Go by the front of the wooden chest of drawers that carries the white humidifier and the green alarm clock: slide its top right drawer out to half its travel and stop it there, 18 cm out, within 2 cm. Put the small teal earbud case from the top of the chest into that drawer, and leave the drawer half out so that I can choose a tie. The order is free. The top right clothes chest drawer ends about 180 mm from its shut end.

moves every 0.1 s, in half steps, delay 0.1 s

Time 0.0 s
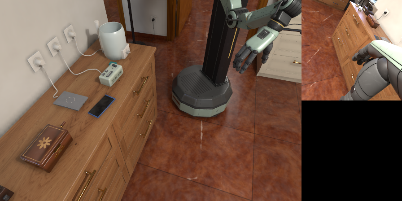C548 R604652428500600500409500459115t519487648i527625649m505626650r484626645e610639515

hold
Rm500498500
Ri497500500m500477498r500488501
Ri495500500m501448482r500451492
Ri493500499m502436455r502430465
Rm502453450r503440438
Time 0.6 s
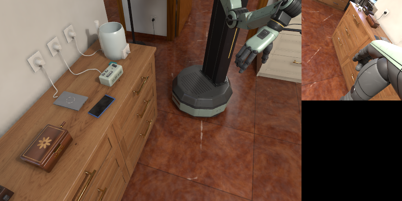C548 R604652428500600500409500459099t519487648i524624649m506586640r483592643e610639515

Rm502480464r504472445
hold
Rm500498492r500500491
Ri500501500m500499494
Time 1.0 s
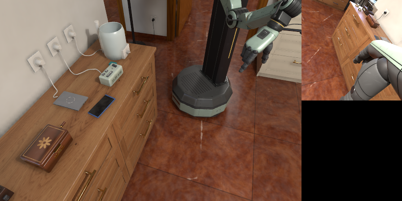C548 R604652428500600500409500459081t520487647i520621650m508553595r487548582e610639515

R491504501504494502500t500503501i500497500m500500496
R476512504509486503500t500507501i500494500
R459524507519476507500t500510501i500491500
R443532511525464510500t500511500i500490500
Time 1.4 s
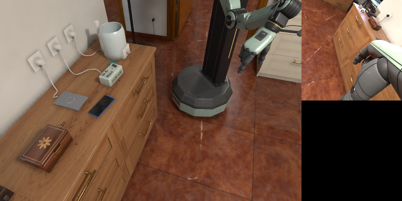C548 R600654429498600505412501452073t520492649i520616650m508553590r487548580e608640515

R435536514529458512500t500510500i500490500
R432536516530456514500t500510500i500489500
R431538519530456514500t500511500i500489500
R435536521532456513500t500511500i500489500
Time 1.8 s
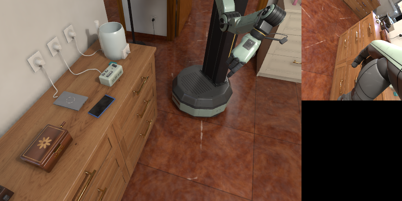C548 R585662433483595525432507427053t520505649i520602650m508553590r487548580e601645517

R439536523532456513500t500511500i500489500
R439536523532456513500t500510500i500489500
R440538525532456513500t500510500i500489500
R440536525534456511500t500510500i500490500
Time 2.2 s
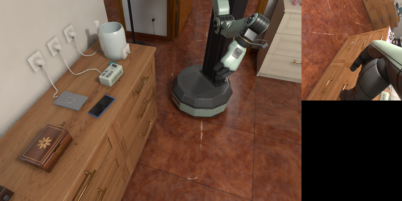C548 R571669438463585539458522412033t520518649i520588650m508553590r487548580e594650520

R440536525534456511500t500510500i500495500
R442534524534456511500t500510500i500496500
R438536526534456511500t500507499i501489498m500500498r500500498
R437536524534456511500t500499500i500498500m500500499r500500499
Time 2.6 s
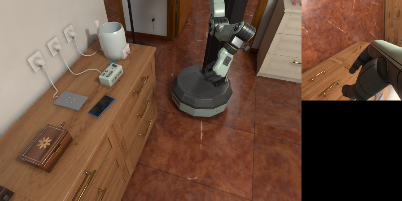C548 R556677444442570543486544411017t520530649i520581650m508553590r487548580e588654524

R433536525534456511500t499500500m500500501
R430536524534458511500t500501501m500500501r500500501
R425538525534458511500t500503500
R423536524534456511500t500502500
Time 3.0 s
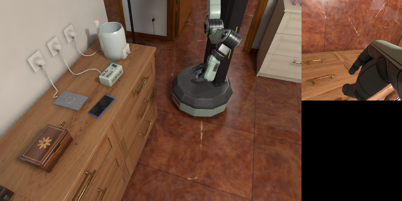C548 R538685450421551535512568427015t519532649i520579650m508553590r487548580e581660530

R418538525534456511500
R413538528534456511500
R410538530535458510500
R410538530533460510500
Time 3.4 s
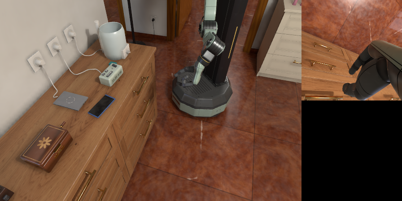C548 R521692454410538520524584451014t519533649i520579650m508553590r487548580e577664535

R411536532532460508500
R410536535532460508500
R411536536530462509500
R416536540530464509500
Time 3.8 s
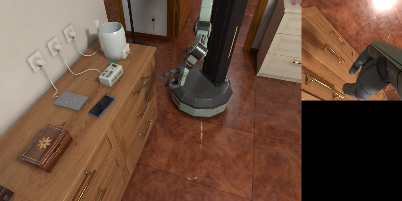C548 R500700461404530500529594481014t519533649i520579650m508553590r487548580e570668541

R432530535524470508500
R450522526518478505500
R472512516511488502500
hold
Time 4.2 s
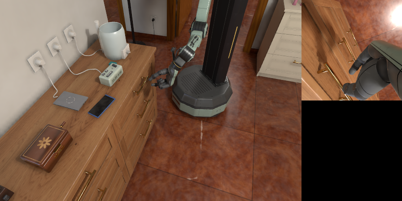C548 R486706467405526485526596503014t519533649i520579650m508553590r487548580e566671548

hold
hold
hold
R482504495
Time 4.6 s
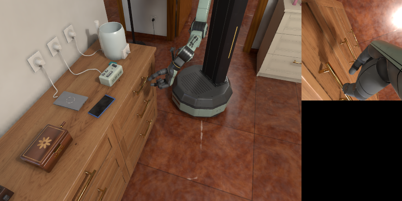C548 R486706467405526485526596504014t519533649i520579650m508553590r487548580e565671548

R464508492
R450512489
R445514488500498500500t500502500i500498500
R451512491t500504499i500497499
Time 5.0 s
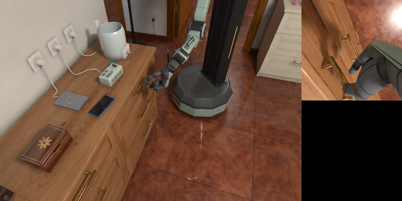C548 R476709465405526485526597504014t519533649i520579650m508553590r487548580e560668545

R465508494t501512497i502489497m500500497r500500497
R482504498t500501500i500499500m499500500r499500500
R494500499t501506499i501494499m500500499r500500499
Rt501512497i502488497m500500496r500500497
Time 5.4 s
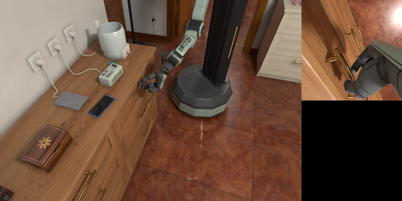C548 R471710464405526485526597504004t520539648i521573649m508552588r486548579e557666543

Rt500499501i500501501m500500501r500500501
Rt499494502i499503502
R500502500t499501500i499501501m500500503r500500502
Rt502520493i503481493m500500497r500501497
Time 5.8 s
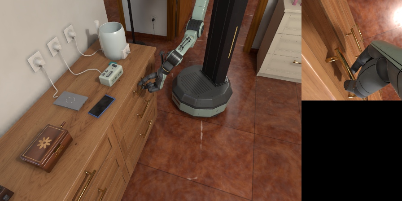C548 R471710464405526485526597504004t520539648i522572650m508552589r486548579e557666543

Rt504535486i506469485r500500496
Rt500496501i499507502m500500501r500500501
Rt500506498i500497499m500500501r500500501
Rt501517493i503486494m500500498r500501498
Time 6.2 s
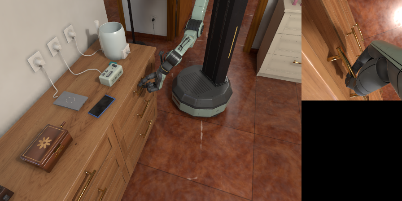C548 R470710464405526485526597504000t521547647i523564647m508552588r486548578e557665543

Rt503530486i505473486r500500496
Rm500500496r500500497
Rt503528486i503476487m500500496r500500497
Rt503527487r500501497
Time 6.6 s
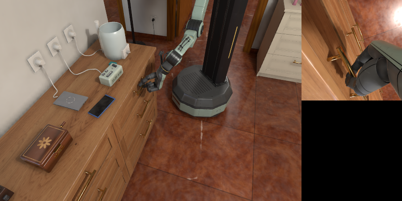C548 R470710464405526485526597504000t521550646i524560646m508552584r486549574e557665543

Rm500500496r500501497
Rt503528487i504476487m500500496r500501497
Rr500501497
Rm500501497r500501497
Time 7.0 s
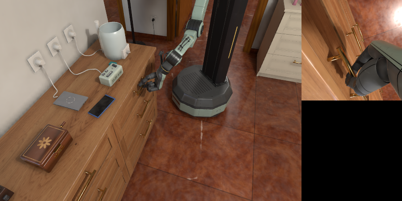C548 R470710464405526485526597504000t521550646i524560646m508553579r486550570e557666543

hold
Rm500501498r500501498
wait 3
R520502494
R531502489
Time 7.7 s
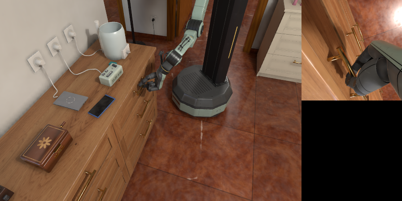C548 R470710464405526485526597504000t521550646i524560647m508554576r486552567e557666543

R544500483t503529486
R556500480i504476487
R572500475
R580500469
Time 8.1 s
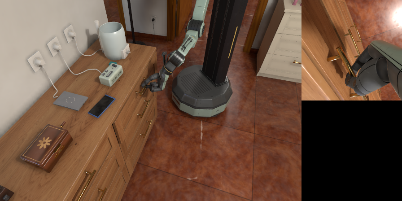C548 R478710461405526484526597504000t521550646i524560647m508554576r486552567e561666542

R582502468i505475486
R584502467
R586500468
R588500467
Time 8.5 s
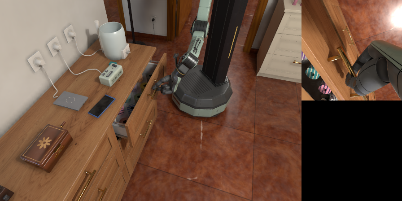C548 R493710456405526484526597504000t520550646i523560647m508554576r486552567e567666540

R582500468
R572500472t503522490i504481490
R555500478t501508497i501493497
R540500484t500499500i500501500
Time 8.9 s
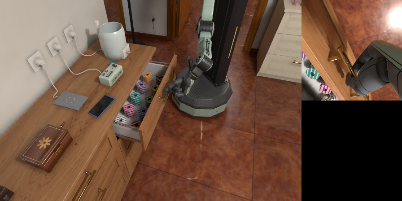C548 R509710449405526484526597504000t520550646i523560647m508554576r486552567e573665536

R522500490
Rt500498500i499502500m500500502r500499502
Rt500497500i499505501r500499504
Rt500495500i499507501m500500502r500499504
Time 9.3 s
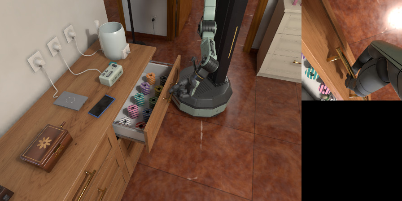C548 R514710447405526485526597504000t520546647i523563647m508554576r486552567e575664535

Rt500491501i499511502m500500502r500498506
Ri499509502m500497506r500499506
Rt500495501i499506501m500499505r500499506
R508496502t500496501i499505501m500497506r500499505
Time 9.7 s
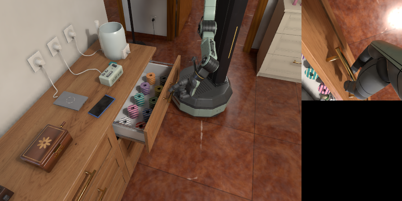C548 R515710447405526484526597504006t520538648i522573649m508553580r486549574e576664534

R529492505t500494501i499507500m500499504
R539476508496506501500t500491500i499510500m500499504
R531448511487518502500t500489500i499511500
R509432511478532503500t500488500i499512500m500501502
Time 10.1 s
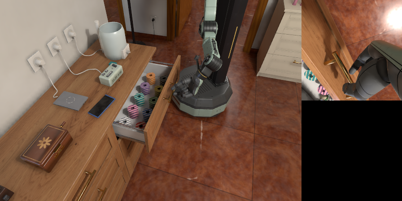C548 R520707448405526486526597502016t520531649i521581650m508551586r486548579e578665536

R486432512472542501500t500488500i499511500m500501502
R470436512469546501500t500491500i500509500
R463442512469546504500i500505500m500501501
R460448516469548504500
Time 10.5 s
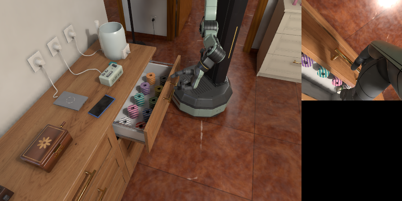C548 R517691452404525512521594472039t519516648i520596650m508552589r486548579e576662532

R458450516467548505500t500499500
R453454519467546505500
R451458520469546504500
R448462522469546504500
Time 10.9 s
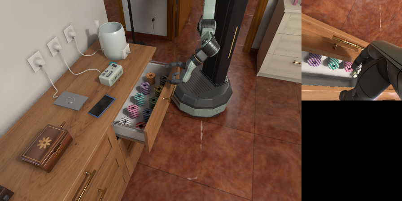C548 R508681457412529539503584445041t519515648i520597650m508552589r486548579e570658529

R446464523468546506500
R443466525470546505500
R439468528470546505500
R433472529469546508500
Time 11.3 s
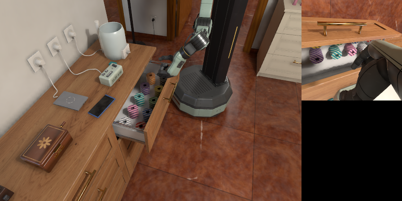C548 R496673464430538560477568430041t519515648i520597650m508552589r486548579e563654527

R431476530469546508500
R429478534469546508500
R426482536469548508500
R424484537470546510500
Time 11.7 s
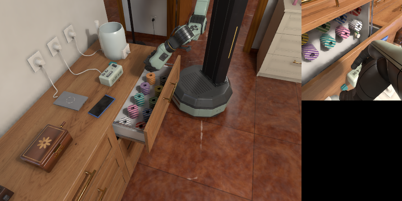C548 R483669471448549571451551429041t519515648i520597650m508552589r486548579e555650526

R422488539470546510500
R421492540470546510500
R419496541470544510500
R419500541469544511500
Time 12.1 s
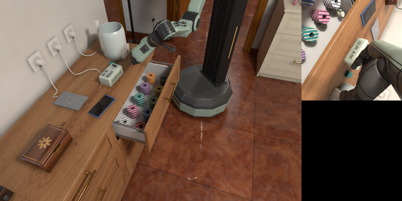C548 R465667480474564572422530446041t519515648i520597650m508552589r486548579e541644528

R421504540468544514500
R423506536468544514500
R425510535467544512500
R426510534465542513500
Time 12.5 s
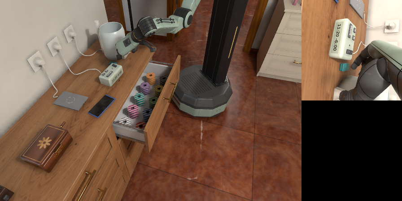C548 R450669488490577563406514468041t519515648i520597650m508552589r486548579e533640530

R430514531467542515500
R433514529467542515500
R436516527467540512500
R448516522472534511500
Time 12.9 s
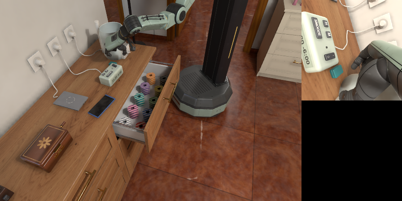C548 R435672494499590543400500499041t519515648i520597650m508552589r486548579e524635534

R463514517478524510500
R478508510487514506500
R491502504495506503500
hold
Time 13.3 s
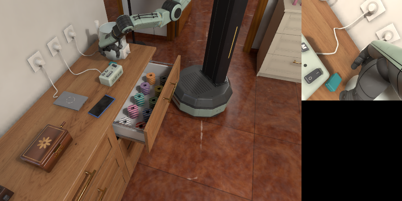C548 R426675497501596527402495520041t519515648i520597650m508552589r486548579e519632537

hold
R501520497t500499500i500501500
R501540497
R499552498
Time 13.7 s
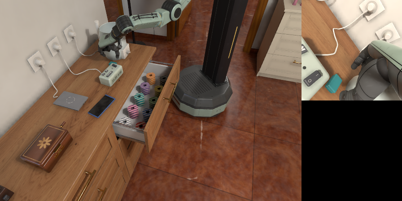C548 R426679497500596526402495520041t520514648i520598650m508552589r486548579e519633537

R499554498500502500500t500502500i500498500
R500546500t500503500
R500534500t500509500i500492500m500500498r500500499
R500518500t500502500i500498500m500500501r500500501
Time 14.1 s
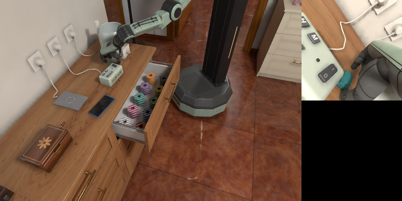C548 R425688497501596527402495521040t520515649i520597650m508552589r486548579e519632537

Rt500506500i500494500m500500499r500500499
R500500500t500498500i500502500m500500501r500500501
Rt500500501i500499500
Rt500502500i500496500
Rt500507500i500492500
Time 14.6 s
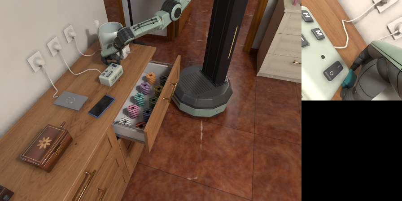C548 R425691496501596527402495521034t519519649i520592650m508552589r486548580e519632537

Rt500510500i500495500
Rt500505500i500495500
Rt500502499i500495499
Rt501509498i501487498m500500497r500501497
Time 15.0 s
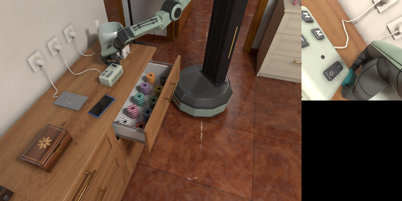C548 R425691496501596526402495521026t519525649i520587650m508552589r486548580e519632537

Rt502517496i503481496m500500496r500500496
R500500500t502519496i503482496
Rt502521496i503481496m500500496r500500497
Rm500500496r500500497
Rm500500496r500500497
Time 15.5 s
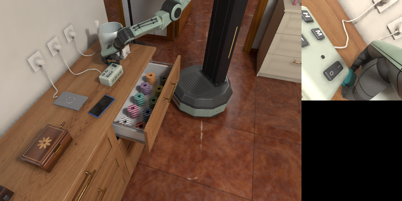C548 R425691497501596527402495521024t519525649i520585650m508552585r486548576e519632537

Ri502481495m500500496r500501497
Rm500500496r500501497
hold
R500498500m500501497r500501497
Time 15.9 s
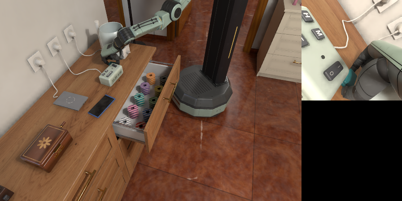C548 R425691496501596526402495521024t519525649i520585650m508552579r486549572e519632537

R503484501500498500500
R507466500501496497500
R528454499506488491500m500501499r500501498
R552452495512478485500
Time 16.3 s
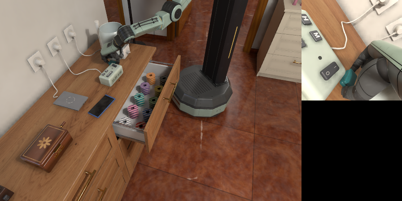C548 R426687496501596527402495520025t519525649i520585650m508553576r486550569e520634538

R569458489511472483500
R577462486507468481500
R585468480502466482500
R589474475501462483500
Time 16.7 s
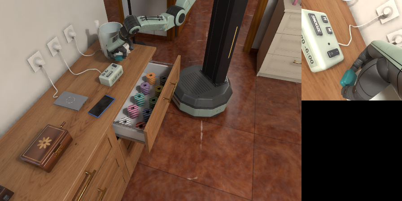C548 R440677495505594533400506499025t519525649i520585650m508554576r486551567e526642539

R593484470496458483500
R595494467493456486500
R591504464491452487500
R587514465489450490500
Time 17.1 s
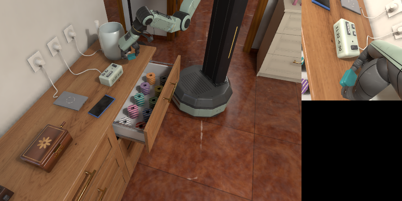C548 R463674487504595532408516464025t519525649i520585650m508554576r486551567e537655542

R577524464486448493500
R565534465485446495500
R555544467484448498500
R545554471483448499500
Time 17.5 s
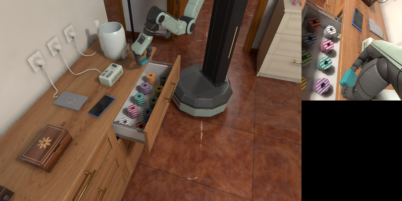C548 R478679479496597522431513429025t519525649i520585650m508554576r486551567e545665549

R533566474482448502500
R521578481480450506500
R509586492479456509500
R496588501482462512500
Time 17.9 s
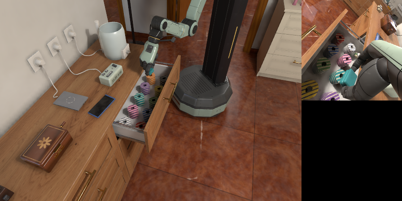C548 R484695473486599506463501407025t519525649i520585650m508554576r486551567e551673560

R490576507488474510500
R492556505493486507500
R495532503495494503500
R499514503
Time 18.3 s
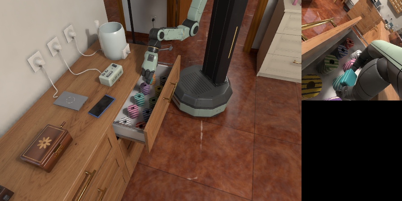C548 R482709474480598496479492403025t519525649i520585650m508554576r486551567e554676566

hold
hold
R500520500
R499544498499502498500
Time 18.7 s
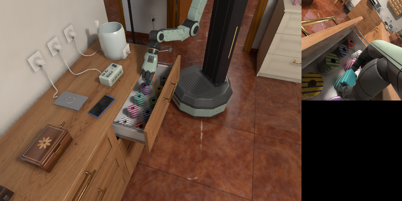C548 R482710474480598495479491403025t519525649i520585650m508554576r486551567e554676567

R500560500499504498500
R498566501499504498500
R500564500499502498500
R501560502
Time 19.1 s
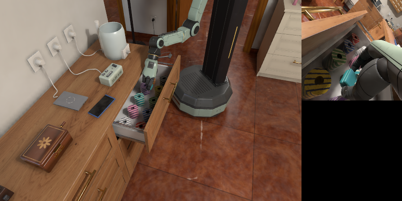C548 R482722474481598495477491403025t519525649i520585650m508554576r486551567e555677568

R499558503499500498500
R499554503
R500544500
R500534500
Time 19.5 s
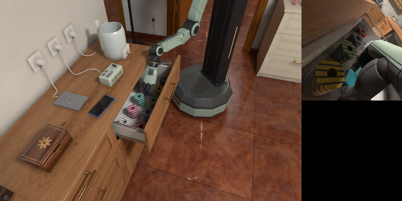C548 R482735474482598495477491403025t519525649i520585650m508554576r486551567e555677568

R500526500
R501522502t501515497i502486497
R501514502t501505499i501495499
R498506501499500498500t500499500i500501500
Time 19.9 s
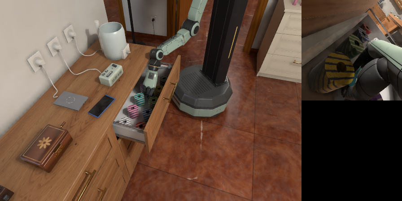C548 R482742474482598495477491403025t519525649i520585650m508554576r486551567e555677568

hold
R500502500500500500500t500499500
Rt500499500i500500499
R501502502t500497500i500502500
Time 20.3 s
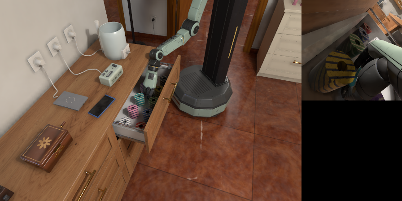C548 R482742474483598494477490403028t519524649i520587650m508554576r486551567e555677568

Rt500494500i500506500m500499504r500499504
Rt500493500i500506500m500498508r500497507
Ri500504500m500498509r500498509
Rt501495500i500501500m500500508r500499507
